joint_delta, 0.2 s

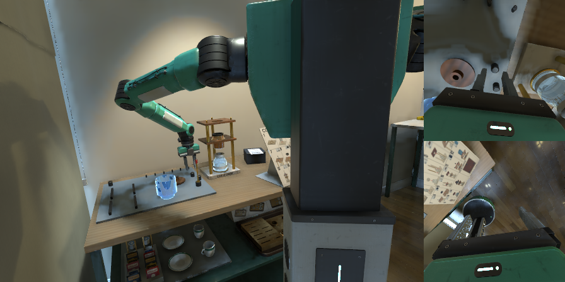R joints 124 69 -107 115 -73 98 -134, 479 -368 472, 0 0 -100, 0 -100 0, 110. L joints 67 67 -100 90 82 -57 56, 528 484 66, 2 -4 -100, 51 -86 5, 36. Torso joints 740. Base. Camera -578 164 461, 96 17 -22, 16 -98 -7

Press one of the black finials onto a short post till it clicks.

L498500500500499502500500 B500500500
